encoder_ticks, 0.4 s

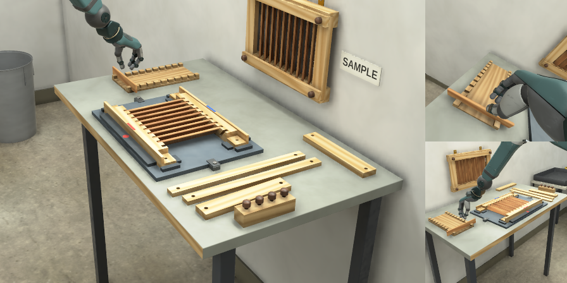R joints -18 54 89 -2 27, 684 235 68, -1 29 -96, 100 -6 -3, 12, tips 15 33 125, 21 61 125, 4 61 125. Torso joints 748. Base. Camera -55 -1528 763, 46 76 -46, 86 -51 1
1842,2663,3065,2025,2357,12,15,33,125,21,61,125,4,61,125,748,0,0,2048

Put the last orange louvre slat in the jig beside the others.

1824,2698,3041,1999,2339,12,15,33,125,21,61,125,4,61,125,748,0,0,2048
